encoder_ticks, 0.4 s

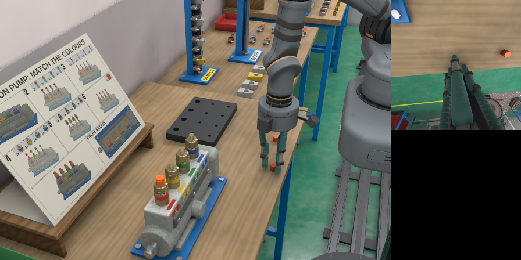R joints 80 -119 45 129 -2 8 -2, 309 25 780, -1 -1 -100, 62 -78 0, 31. Torso joints 749. Base. Camera 182 950 1512, 30 -78 -56, -94 -34 -3
2961,693,2563,3513,2030,2134,2029,31,749,0,0,2048

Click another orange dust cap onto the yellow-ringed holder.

2965,689,2570,3513,2033,2122,2032,31,749,0,0,2048
